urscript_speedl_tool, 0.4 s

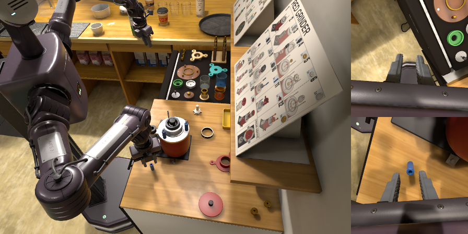R -164 787 438, 0 100 0, 94 0 35, 33. L -206 660 1126, 12 99 12, 73 -1 -69, 23. Base. Camera 856, -6 76 65, 100 7 0

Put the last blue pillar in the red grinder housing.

speedl(in_tool([0.003, 0.001, 0.018, 0.00, 0.00, 0.00]), a=5) # right
rq_move(179) # right
speedl(in_tool([0.000, 0.000, 0.000, 0.00, 0.00, 0.00]), a=5) # left
rq_move(202) # left
set_base([0.000, 0.000, 0.000])
